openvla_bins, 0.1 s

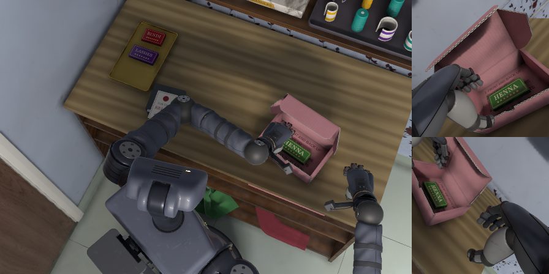R 443 148 1623, 5 22 97, 5 -97 22, 52, tips 15 13 124, 21 80 125, 4 81 125, -12 81 121, -28 83 109. L 253 22 1729, 15 26 95, -60 79 -11, 62, tips 15 -8 124, 21 -85 125, 4 -85 125, -13 -86 122, -27 -88 109. Base. Camera 1749, -4 -38 -92

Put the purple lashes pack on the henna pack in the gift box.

128 128 128 128 128 128 140 128 128 128 128 128 128 128 128 128 128 128 128 128 128 128 110 117 133 125 127 128 164 128 128 128 128 128 128 128 128 128 128 128 128 128 128 128 128 128 128
